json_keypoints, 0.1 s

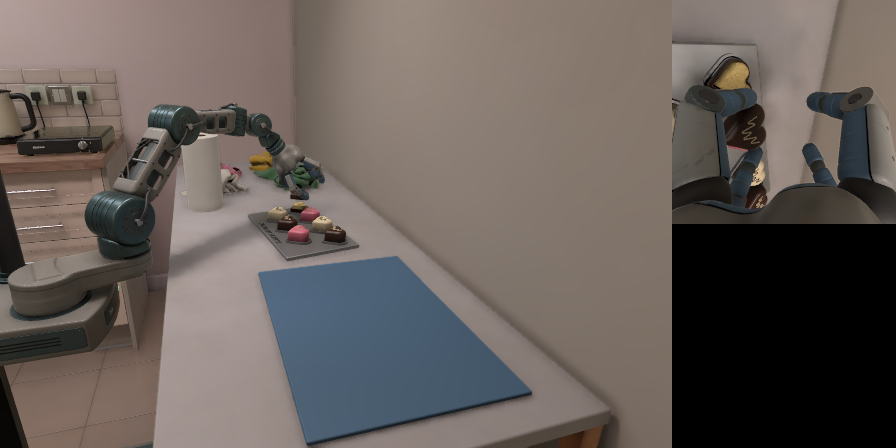R 745 368 122, 63 9 -77, 64 -63 45, 86, tips 0 -56 158, 49 0 157, 0 49 157, -55 0 158. Base. Camera 394 -1010 517, 29 89 -35, 95 -30 1
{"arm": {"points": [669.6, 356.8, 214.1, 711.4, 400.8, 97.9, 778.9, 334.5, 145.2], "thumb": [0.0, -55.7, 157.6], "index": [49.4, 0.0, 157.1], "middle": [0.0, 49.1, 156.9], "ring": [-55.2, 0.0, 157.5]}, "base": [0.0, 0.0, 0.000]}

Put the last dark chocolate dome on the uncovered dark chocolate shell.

{"arm": {"points": [669.3, 356.8, 213.7, 711.7, 400.4, 97.8, 778.4, 335.3, 144.7], "thumb": [0.0, -52.7, 157.5], "index": [51.4, 0.0, 157.1], "middle": [0.0, 51.1, 156.9], "ring": [-51.2, 1.0, 156.5]}}
